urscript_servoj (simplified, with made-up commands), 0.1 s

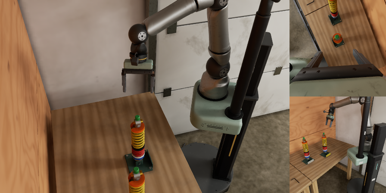R joints -34 7 6 101 16 64 -65, 365 350 409, -5 31 -95, 99 16 0, 100. Torso joints 534. Base. Camera 157 1212 1168, 15 -73 -67, -98 -21 0
servoj([-0.5973, 0.1260, 0.1110, 1.7574, 0.2848, 1.1092, -1.1334])
rq_move(24)
set_torso([0.534])
set_base([0.000, 0.000, 0.0000])

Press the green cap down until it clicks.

halt
